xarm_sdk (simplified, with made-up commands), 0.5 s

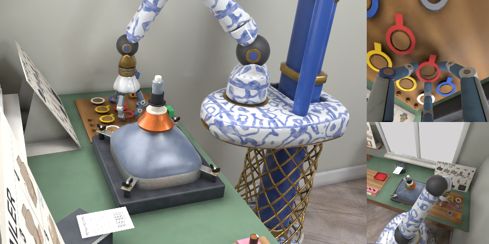R 440 -173 29, 0 1 -100, -36 93 0, 48, tips 0 -31 147, 29 16 146, -28 16 146. Base. Camera 819 1152 711, -37 -81 -46, -92 38 8
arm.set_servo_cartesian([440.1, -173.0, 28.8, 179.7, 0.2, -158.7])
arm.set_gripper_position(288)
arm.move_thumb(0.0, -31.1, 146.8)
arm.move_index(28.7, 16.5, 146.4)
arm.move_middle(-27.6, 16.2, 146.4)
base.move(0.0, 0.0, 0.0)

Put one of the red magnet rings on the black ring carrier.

arm.set_servo_cartesian([441.1, -147.8, 94.1, 179.6, -0.3, -174.9])
arm.set_gripper_position(201)
arm.move_thumb(0.0, -26.3, 145.4)
arm.move_index(23.3, 13.0, 144.8)
arm.move_middle(-22.0, 12.5, 144.3)
